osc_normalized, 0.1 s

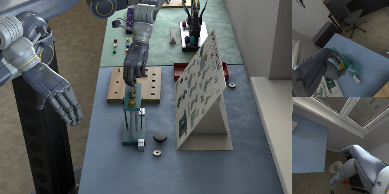R 361 -471 386, 0 0 -100, 100 0 0, 96, tips 15 -12 123, 21 106 124, 4 106 125, -13 107 122, -28 104 102. L 307 16 183, 0 1 -100, -13 99 1, 18, tips 16 -31 124, 24 -63 124, 6 -64 125, -10 -42 56, -22 -41 51. Base. Camera 1014 -1256 1100, -38 73 -56, 90 44 -3

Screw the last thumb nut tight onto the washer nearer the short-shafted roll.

[0.000, 0.000, 0.000, 0.000, 0.000, 0.000, -1.00, 0.000, 0.000, 0.000, 0.000, 0.000, 0.000, 0.000, 0.000, 0.000, 0.000, 0.000, 0.000, 0.000, 0.000, 0.000, 0.000, -0.005, 0.000, -0.002, -0.003, -0.284, 0.94, 0.000, 0.000, 0.000, 0.000, 0.000, 0.000, 0.000, 0.000, 0.000, 0.000, 0.000, 0.000, 0.000, 0.000, 0.000, 0.000, 0.000, 0.000]
